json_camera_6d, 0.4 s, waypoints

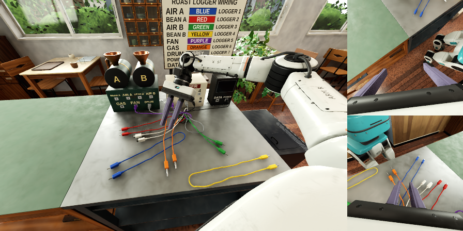R -28 36 498, -33 94 11, -84 -35 41, 28. L -468 248 143, 10 58 81, 93 23 -28, 128. Base. Head -29 40. Camera 1303, 0 -77 -64
{"right": {"position": [-0.028, 0.036, 0.498], "rotation": [-0.421, -0.043, -0.906, -0.843, -0.350, 0.408], "gripper": 0.028}, "left": {"position": [-0.468, 0.248, 0.143], "rotation": [0.350, -0.778, 0.522, 0.932, 0.233, -0.279], "gripper": 0.128}, "base": [0.000, 0.000, 0.000], "head": [-0.506, 0.700]}

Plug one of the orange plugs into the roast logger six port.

{"right": {"position": [-0.035, 0.072, 0.482], "rotation": [-0.107, 0.033, -0.994, -0.991, -0.089, 0.104], "gripper": 0.028}, "left": {"position": [-0.468, 0.248, 0.143], "rotation": [0.350, -0.778, 0.522, 0.932, 0.232, -0.279], "gripper": 0.128}, "base": [0.000, 0.000, 0.000], "head": [-0.506, 0.700]}
